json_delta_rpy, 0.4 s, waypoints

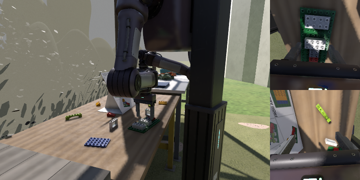R 390 -197 912, 0 0 -100, -93 -36 0, 110. L 200 18 795, 0 0 -100, 99 17 0, 74. Base. Camera -351 678 1106, 67 -71 -19, -73 -68 -1

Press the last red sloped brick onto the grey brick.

{"right": {"position": {"x": 1.4, "y": -2.0, "z": -1.1}, "rotation": {"roll": 0.1, "pitch": 0.1, "yaw": 0.0}}, "left": {"position": {"x": 1.1, "y": -2.0, "z": -0.1}, "rotation": {"roll": 0.1, "pitch": 0.1, "yaw": 0.0}}, "base": {"forward": 13.7, "left": -29.6, "turn_left": -0.3}}
